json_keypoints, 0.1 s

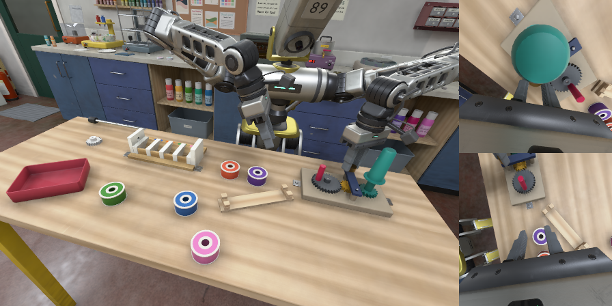R 410 -58 143, 6 44 -90, 99 -13 0, 36. L 381 184 70, 0 0 -100, 47 -88 0, 25. Base. Camera 890 -120 411, -83 -7 -56, -12 99 5
{"right": {"points": [403.3, -111.0, 250.5, 382.1, -54.7, 142.9, 437.7, -62.0, 142.8]}, "left": {"points": [380.3, 183.9, 189.8, 391.5, 164.1, 69.8, 370.0, 204.0, 69.8]}, "base": [0.0, 0.0, 0.000]}

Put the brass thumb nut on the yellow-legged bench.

{"right": {"points": [403.2, -110.9, 250.4, 382.1, -54.7, 142.8, 437.6, -61.9, 142.7]}, "left": {"points": [380.0, 181.9, 189.8, 388.5, 176.8, 69.8, 371.8, 187.8, 69.8]}}
